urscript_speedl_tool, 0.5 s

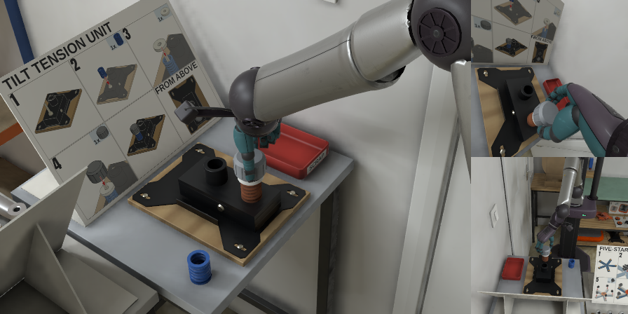R -16 684 811, 0 100 0, -2 0 100, 50, tips 16 13 125, 24 78 126, 6 78 125, -10 41 66, -21 39 60. Camera 819, -4 64 77, 100 6 0

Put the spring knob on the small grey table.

speedl(in_tool([0.001, -0.002, 0.000, 0.01, 0.00, -1.45]), a=5)
rq_move(172)
set_thumb([0.001, 0.036, -0.008])
set_index([0.000, -0.023, -0.004])
set_middle([0.000, -0.022, -0.004])
set_ring([0.000, 0.000, -0.009])
set_little([0.001, 0.000, -0.009])
